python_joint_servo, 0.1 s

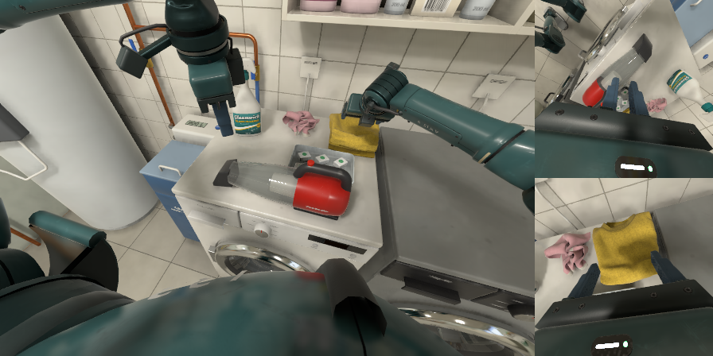R joints 83 16 -83 65 -135 63 57, 713 -80 143, 72 0 -70, 1 -100 0, 90. L joints 124 52 -96 121 108 -94 12, 380 191 269, 19 2 -98, 83 53 17, 18. Torso joints 389. Base. Head 18 47. Camera 105 24 467, 65 21 -74, 31 -95 0
right.servo_j([1.451, 0.272, -1.448, 1.137, -2.364, 1.105, 0.994])
right.gripper.move(0.090)
left.servo_j([2.158, 0.904, -1.671, 2.119, 1.880, -1.643, 0.202])
left.gripper.move(0.018)
torso.move(0.389)
base.move(0.000, 0.000, 0.000)
head.move(0.310, 0.826)

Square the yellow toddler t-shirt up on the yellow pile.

right.servo_j([1.447, 0.329, -1.445, 1.187, -2.373, 1.119, 1.015])
base.move(0.000, 0.000, 0.026)
